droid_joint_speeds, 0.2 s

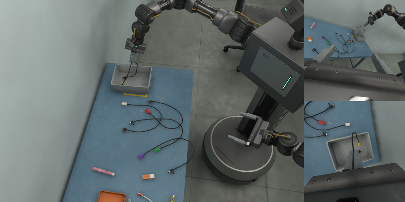R joints 120 76 -119 87 -66 5 -126, 530 -610 228, 41 4 -91, 67 -69 27, 3. L joints 54 51 -45 142 -43 -10 -76, 421 75 321, 29 -91 -30, -91 -36 22, 110. Torso joints 753. Camera 1011 307 1342, -30 -46 -83, -80 59 -4

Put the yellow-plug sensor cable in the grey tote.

[-0.30, 0.20, -0.02, 0.42, 0.29, -0.17, 0.19, 1.00, 0.00, 0.00, 0.00, 0.00, 0.00, 0.00, 0.00, 0.00, 0.000]
